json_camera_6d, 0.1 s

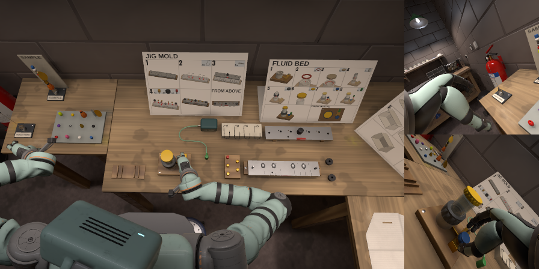R -77 125 1152, -4 17 98, -24 -96 16, 34, tips 13 16 105, 20 62 105, 5 63 105. L -650 47 1064, -26 -6 96, 93 27 26, 72, tips 13 3 105, 19 -82 106, 5 -82 105. Base. Camera 1187, 0 -38 -93
{"right": {"position": [-0.077, 0.125, 1.152], "rotation": [-0.969, 0.234, -0.079, -0.244, -0.956, 0.161], "gripper": 0.034, "thumb": [0.013, 0.016, 0.105], "index": [0.020, 0.062, 0.105], "middle": [0.005, 0.063, 0.105]}, "left": {"position": [-0.650, 0.047, 1.064], "rotation": [0.276, -0.961, 0.010, 0.926, 0.269, 0.265], "gripper": 0.072, "thumb": [0.013, 0.003, 0.105], "index": [0.019, -0.082, 0.106], "middle": [0.005, -0.082, 0.105]}, "base": [0.000, 0.000, 0.000]}

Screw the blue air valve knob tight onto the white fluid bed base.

{"right": {"position": [-0.076, 0.125, 1.151], "rotation": [-0.780, 0.580, -0.234, -0.613, -0.784, 0.097], "gripper": 0.034, "thumb": [0.013, 0.016, 0.105], "index": [0.020, 0.062, 0.105], "middle": [0.005, 0.063, 0.105]}, "left": {"position": [-0.651, 0.048, 1.064], "rotation": [0.276, -0.961, 0.009, 0.926, 0.269, 0.264], "gripper": 0.072, "thumb": [0.013, 0.003, 0.105], "index": [0.019, -0.082, 0.106], "middle": [0.005, -0.081, 0.105]}, "base": [0.000, 0.000, 0.000]}
